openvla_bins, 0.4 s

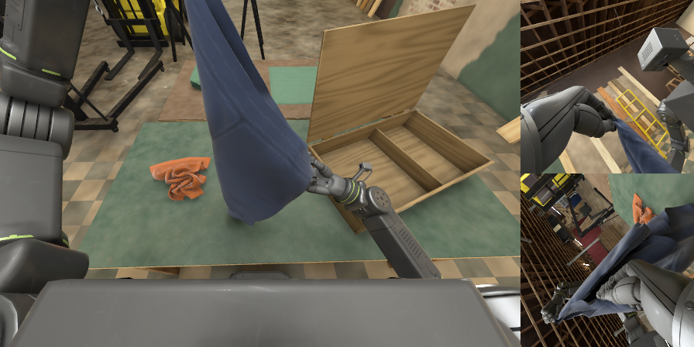R 104 -34 379, -52 -54 -66, -78 0 63, 0, tips 13 41 104, 20 38 104, 5 42 106, -8 36 47, -18 35 43. L -62 -207 168, 68 67 29, -54 18 82, 0, tips 12 -33 105, 18 -43 106, 3 -42 107, -10 -38 102, -23 -39 92. Base. Head 0 56. Camera 681, 0 -56 -83

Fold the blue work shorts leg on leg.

140 119 120 142 151 128 0 128 128 128 128 128 128 128 128 128 128 128 128 128 128 128 123 130 130 130 117 115 0 128 128 128 128 128 128 128 128 128 128 128 128 128 128 128 128 128 128 128 128
